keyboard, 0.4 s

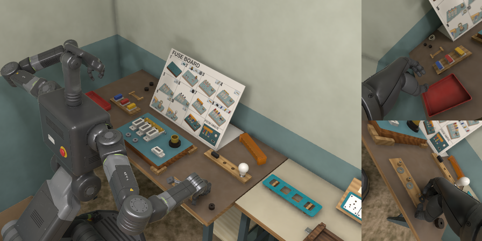R 78 1273 1093, 1 100 0, 29 0 96, 17, tips 17 24 106, 17 70 108, 6 43 75, -10 40 66, -21 39 60. L -436 1097 1766, 0 100 0, -74 0 -67, 28, tips 15 -25 124, 24 -68 125, 6 -68 126, -10 -40 66, -22 -39 59. Base. Camera 1272, 1 62 79, 100 -1 0

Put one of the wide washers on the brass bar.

R> e1 x5 thumb 0 5 0 index -1 -1 1 L> x1
